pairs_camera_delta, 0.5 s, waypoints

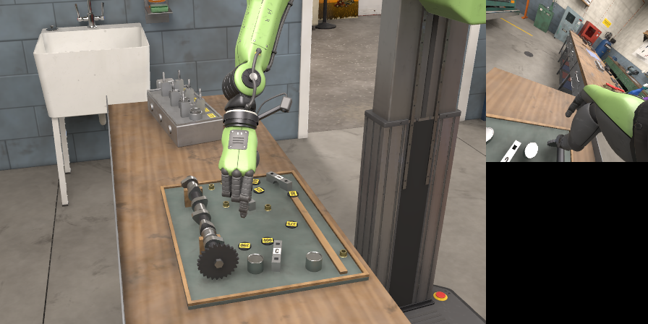R 5 76 1059, 1 90 43, -13 43 -89, 24, tips 15 20 124, 15 74 126, 6 43 74, -10 40 66. Base. Camera 1562, -1 -90 -43

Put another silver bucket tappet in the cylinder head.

position x=+10 y=+15 z=+12 rotation rx=-4.1 ry=-6.8 rz=+16.1 grip=+5 thumb thumb_x=+0 thumb_y=-4 thumb_z=+0 index index_x=+0 index_y=+3 index_z=+0 middle middle_x=+0 middle_y=+0 middle_z=+0 ring ring_x=+0 ring_y=+0 ring_z=+0
